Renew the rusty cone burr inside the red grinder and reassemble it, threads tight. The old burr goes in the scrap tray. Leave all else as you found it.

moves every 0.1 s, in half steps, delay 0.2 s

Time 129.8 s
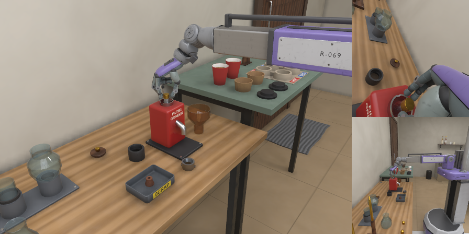C527 R489604495501600500402501478027t515526622i524569623m506569622r491531579l482532570e531552490

R501498502498378501500
R501498502498378501500t500503500i500496500m500498500
R500498500498380501500t500505500i500495500m500496500
R500496500500404500500i500495500
R500496500499448498500t500501500i500496499m500496500
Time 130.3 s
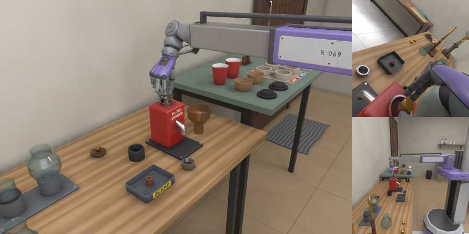C527 R489604496499600500470500405024t515528622i524567623m506568622r491531579l482532570e509553506

Rt500499500i500497500m500496501
Rt500502499i500499500m500501500
Rt500509498i499497500m500499499r500499497l500500499
R502498499500508500500t501517494i499493498m500495497r500499496l501499497
R502500499501546502500t503525490i498488497m499489496r500499496l501499496
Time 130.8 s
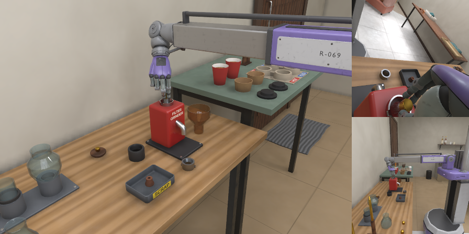C527 R488604496500600500502500400018t515529622i524562623m506564623r491531579l482532570e502552506

R504500499501588502500t503528487i498486495m499489495r500499496l502499496
R504498499500614500500t504527488i497485496r500499496l502500496
R501498497500620500500i497485495m500490495r500499496l501500496
R501496497501620502500t505527488r500499496l501499496
R501496497501620502500r500499496l500499496
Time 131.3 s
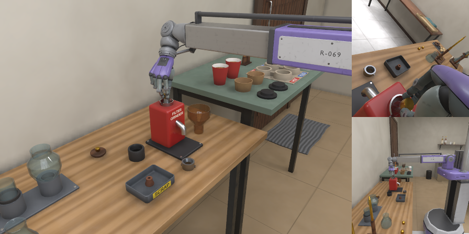C527 R489604496501600500445500416012t514534621i523560622m505560621r492530573l484531564e520553502

R501498497503620501500r500499496
R501496497503612501500r500499496l500500498
R501496497503576503500r500500496l500501498
R502496499
Rm500489495r500500497
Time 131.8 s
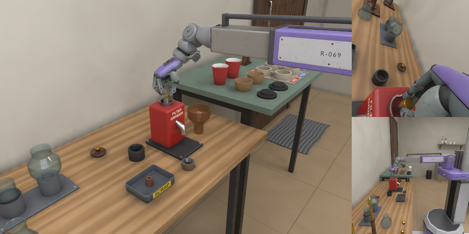C527 R489604496501600500400501499012t514534621i523560622m506561621r492528568l483530558e534552481

hold
Rr500500497
R502496499500510500500
R502496499500526500500
R502496499500538500500
